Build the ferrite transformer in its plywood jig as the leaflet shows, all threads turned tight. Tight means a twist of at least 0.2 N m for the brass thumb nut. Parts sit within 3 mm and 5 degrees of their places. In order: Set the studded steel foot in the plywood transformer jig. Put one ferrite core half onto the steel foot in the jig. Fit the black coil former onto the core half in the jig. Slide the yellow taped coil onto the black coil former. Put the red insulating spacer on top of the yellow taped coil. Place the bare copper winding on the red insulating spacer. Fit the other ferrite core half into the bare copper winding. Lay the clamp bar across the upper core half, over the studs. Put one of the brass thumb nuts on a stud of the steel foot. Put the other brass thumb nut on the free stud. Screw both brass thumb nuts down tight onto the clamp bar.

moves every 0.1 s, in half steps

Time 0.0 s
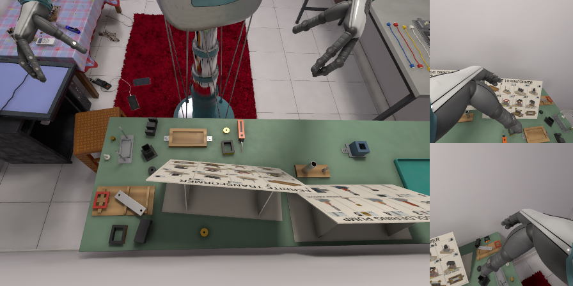C564 R409600352564560452440499420096t515488623i521606624m504606625e404592464 L554578349428568487477494597096t515512623i521394624m504394625e602584438

hold
R507508505500496503500
R519520513499490508500
R535536525499480514500
R552552537498470520500
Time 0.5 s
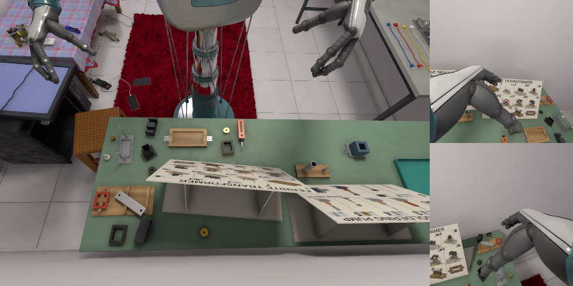C564 R414606356564564458449495414096t515488623i521606624m504606625e405590467 L554578349428568487477494597096t515512623i521394624m504394625e602584438

R566564546498462525500
R574568553496458527500
R581566557493454522500
R584562562489452518500
R586558564488452513500e507482523
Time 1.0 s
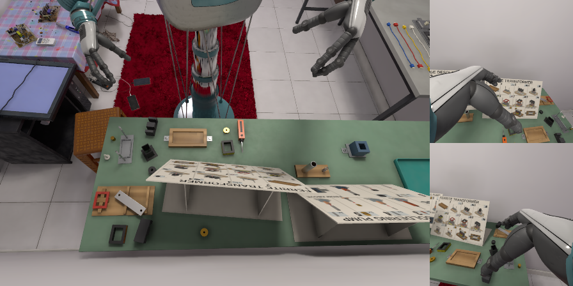C564 R433622369562575476484483403096t515488623i521606624m504606625e407584476 L554578349428568487477494597096t515512623i521394624m504394625e602584438

R587554565487454509500e514492517
R589552561485456507500e520502512
R588554557485460507500
R587556552487464509500e508506501
R587558552488468510500e481498490
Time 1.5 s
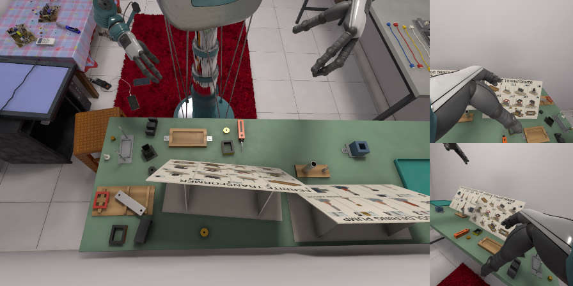C564 R458638387562578490525469408096t515488623i521606624m504606625e412584479 L554578349428568487477494597096t515512623i521394624m504394625e602584438

R580558550489472512500e461496478
R573554545492476512500e456500467
R560544536492480509500e468506469
R543530526495484507500
R524518516498492504500
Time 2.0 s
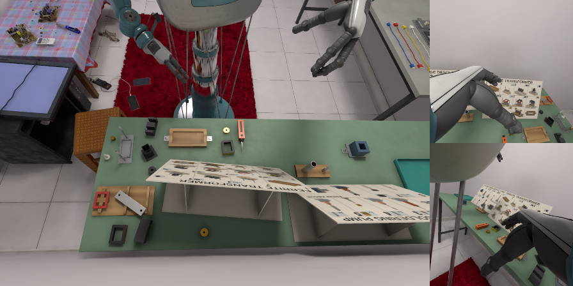C564 R474650397556583496544466417096t515488623i521606624m504606625e404585473 L554578349428568487477494597096t515512623i521394624m504394625e602584438

R511506507498496501500
hold
R499500498500500500500
hold
hold
B502496495
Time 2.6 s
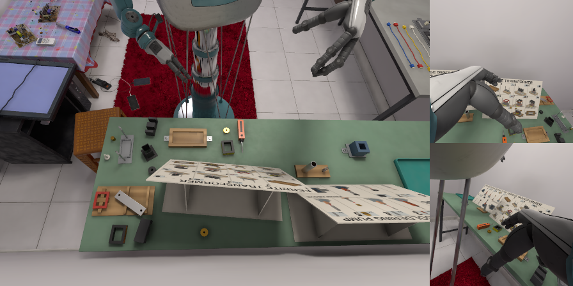C564 R474650397556583495544466417096t515488623i521606624m504606625e405585473 L554578349428568487477494597096t515512623i521394624m504394625e602584438

B506486484
B510472468
B514460454
B518451443
B519445437
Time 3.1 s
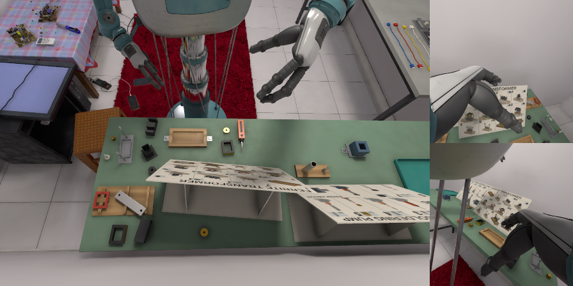C564 R450650388554583487531466411096t515488623i521606624m504606625e395585473 L520578327426568499493494600096t515512623i521394624m504394625e585584413

B519444436
B518447439
B516454447
B513464458
B509477472
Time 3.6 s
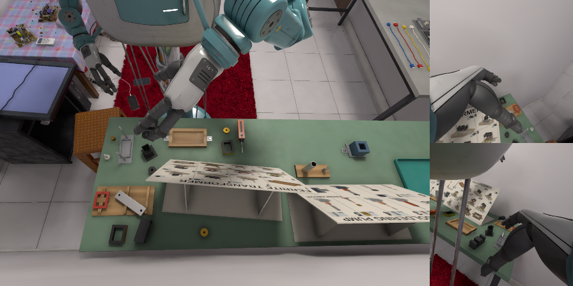C564 R415650381551583476512466407096t515488623i521606624m504606625e378585476 L473578308428568513513494599096t515512623i521394624m504394625e551584376

B504490488
hold
hold
hold
hold
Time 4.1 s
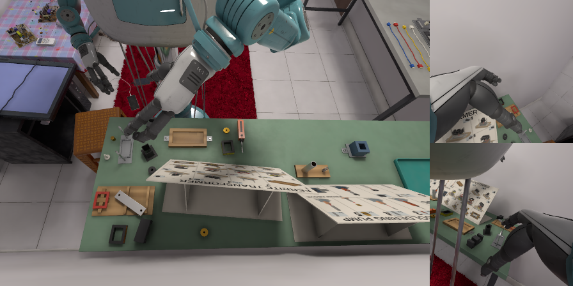C564 R415650381550583476511466407096t515488623i521606624m504606625e377585477 L471578308428568514514494599096t515512623i521394624m504394625e548584374

hold
hold
hold
R500504500 L500504500
R500514500e486512496 L499516498e499516498
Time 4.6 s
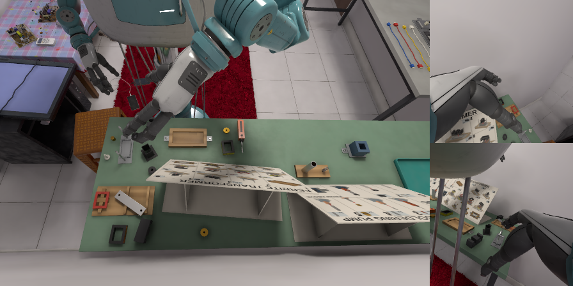C564 R414651381550583476511466407096t515488623i521606624m504606625e377585476 L471578308428568514514494599096t515512623i521394624m504394625e548584374

R500530500e476526494 L500532500e499534498
R500546500e478536493 L500546500e499548498
R500556500e489542491 L500554500e498552501
R500550500e495542494 L500550500e500548500
R500542500e497538497 L500542500e500544497
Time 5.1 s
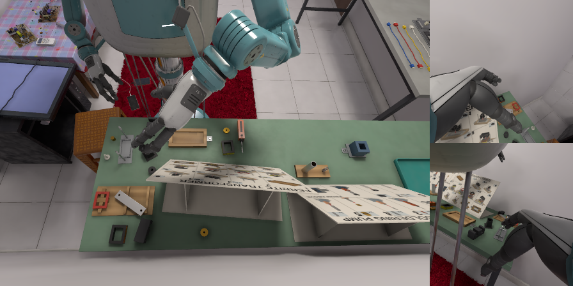C564 R414663381550583476511466407096t515488623i521606624m504606625e373595474 L471591308428568514514494599096t515512623i521394624m504394625e548595374

R500540500e499536498 L500538500e500542494
R500542500e504538499 L500542500e500544497
R500540500e506536500 L500540500e502544496
R500528500e503532503 L500528500e501540492
R500512500e501518504 Le499522490
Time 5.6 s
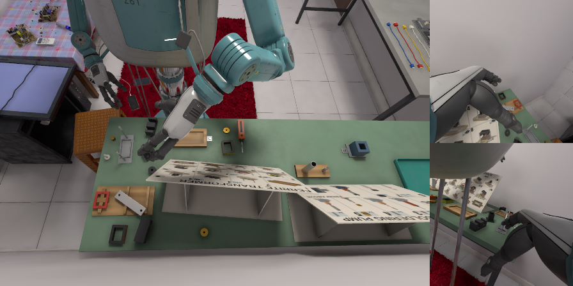C564 R414672381550583476511466407096t515488623i521606624m504606625e373604474 L471600308428568514514494599096t515512623i521394624m504394625e548607373

R500502500
hold
hold
hold
hold
Li499500500m500507500
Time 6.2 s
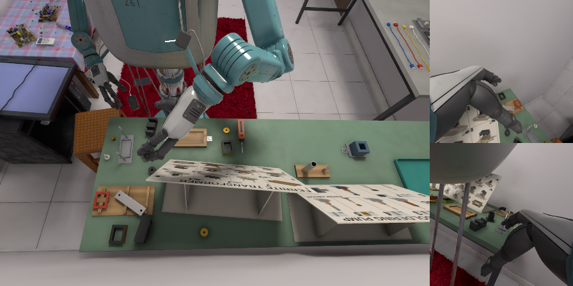C564 R414672381550583476511466407096t515488623i521606624m504606625e374605475 L471600308428568514514494599096t515512623i521394624m504394625e548607372

Li497500500m500533494
Li495500500m501555473
Li495500500m502551457
Lm502528461
hold
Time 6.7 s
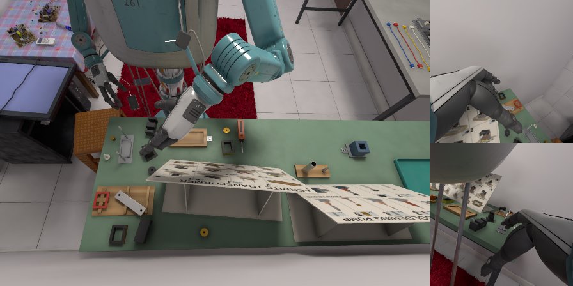C564 R414672381550583476511466407096t515488623i521606624m504606625e374605475 L471600308428568514514494599072t515512623i516395624m506455586e548607372

Lm500503491
Lm500500494
hold
hold
hold
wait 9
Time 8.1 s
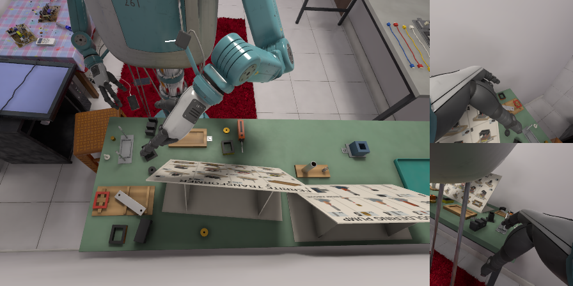C564 R414672381550583476511466407096t515488623i521606624m504606625e374605475 L471600308428568514514494599072t515512623i515395624m506456574e548607372

L488514502496506495500t500495502i500510502
L474530504491514492500t500490502i500516501
L456548506484524487500t500489501i500516497
L441562511480532483500t500489500i500512491
L432574519479538481500t500491496i501511483
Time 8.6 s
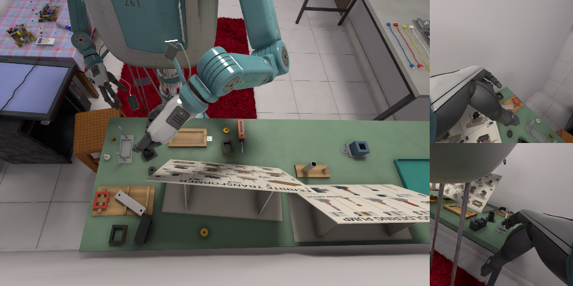C564 R414672381550583476511466407096t515488623i521606624m504606625e374605475 L463609309437575518529502596050t515500625i515414621m506456574e544609371

L426576527479540481500t500490490i501510486
L426576534479540481500t500488483i500503492
L431574536477540480500t500490486i500502498
L438572535476540481500t499496497i500503499
L444566532475538480500t500493501i502510497m500500498
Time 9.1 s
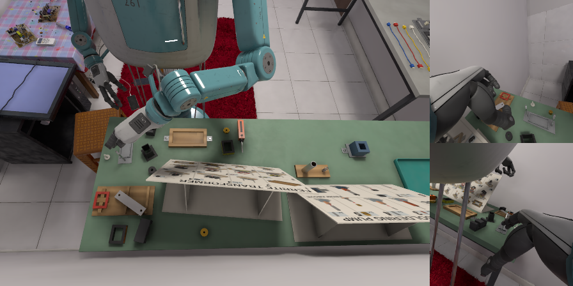C564 R414672381550583476511466407096t515488623i521606624m504606625e374605475 L445630317459589520563512577029t516484609i516424607m506456574e534612370

L451566532475538480500t500497498i500501500m500501500
L455564530473538478500t500495496i500503499m500500499
L458564528472536479500t500504498i499495502m500500501
L458564528472536479500t501502499i500498501
L459566529472536479500i500497501
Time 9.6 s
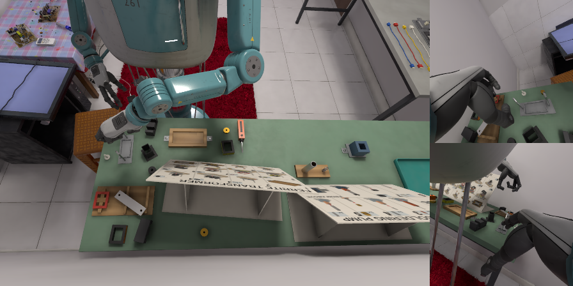C564 R414672381550583476511466407096t515488623i521606624m504606625e374605475 L434647325482598507587512547027t516482608i516426607m506456574e525613368

L461564528472538479500i500499500
L461564528473538478500
L462562527473534478500
L470550523477528483500
L479536518485520489500
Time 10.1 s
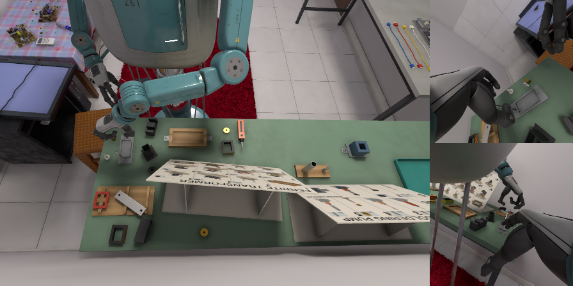C564 R414672381550583476511466407096t515488623i521606624m504606625e374605475 L425664331500599486599502516027t517482607i516425608m506456574e514613368

L489518509492510494500
hold
hold
L500500500
L500504500
L498518501501502502500
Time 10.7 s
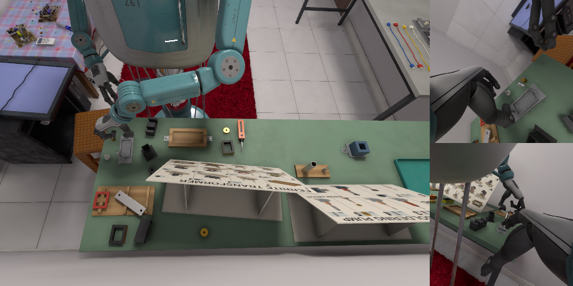C564 R414672381550583476511466407096t515488623i521606624m504606625e374605475 L424666332502598483599500511027t517482607i516425608m506456574e512614368

L497532505
L498548504500502500500
L498556501
L500560500e485506507
L500560500e486496499
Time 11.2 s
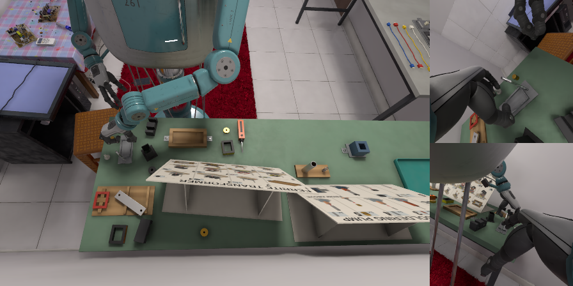C564 R414672381550583476511466407096t515488623i521606624m504606625e374605475 L423679333502599483600500510027t517482607i516425608m506456574e509616371

L500554500e486492493
L500544500e485492495
L502534499e489496499
L500522497
L500512500
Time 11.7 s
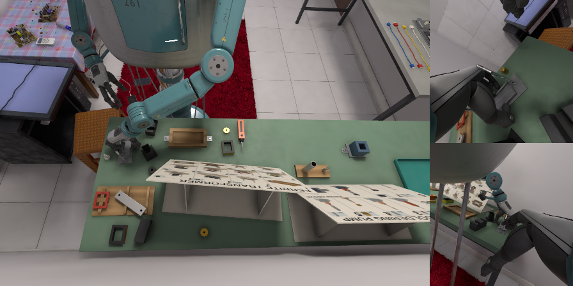C564 R414672381550583476511466407096t515488623i521606624m504606625e374605475 L423689333502598483600500510027t517482607i516425608m506456574e506614370

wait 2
Lt500497500i500503500
Lt500495500i500505500
Li500501500
Lt500499499i500502499
Lt500494498i501507497m500500498
Lt501490498i502512496m500500497
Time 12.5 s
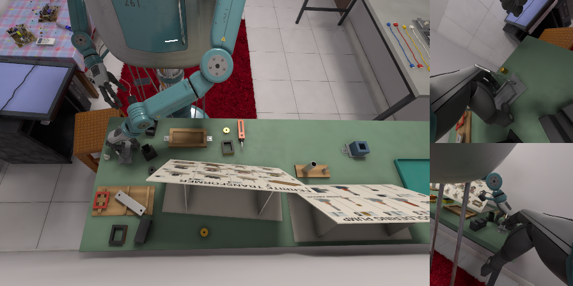C564 R414672381550583476511466407096t515488623i521606624m504606625e374605475 L423690333502598483600500510024t516480606i516426607m506456574e505615370

Lt501488498i502513496m500500497
L501492502m500500497
L501480502t501488497m500500497
L499458498t501488496i502512496m500500497
L499440498t501487496m500500497
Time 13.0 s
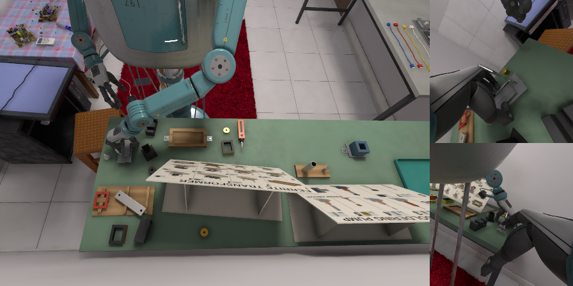C564 R414672381550583476511466407096t515488623i521606624m504606625e374605475 L423686333502598483600500510021t517478607i517429607m506456569e508614369

L503426500500498500500
L508424501499494498500m500500497
L529432504496480498500
L555448506493466498500i502512495m500500497
L573468506489454496500
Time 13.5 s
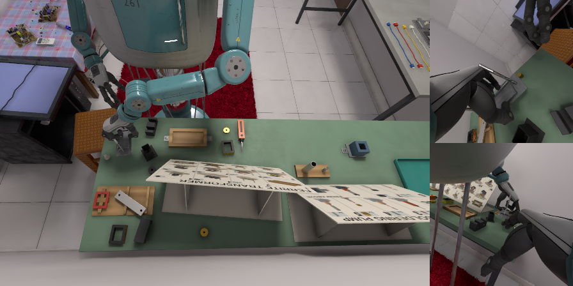C564 R414672381550583476511466407096t515488623i521606624m504606625e374605475 L429668333505598480597499523020t517478607i517428608m506456565e519613368

L579486506489450496500
L580494511489448496500m500499499
L581498512490448495500
L584502518492448497500e540526547
L585504525494446500500e540524550
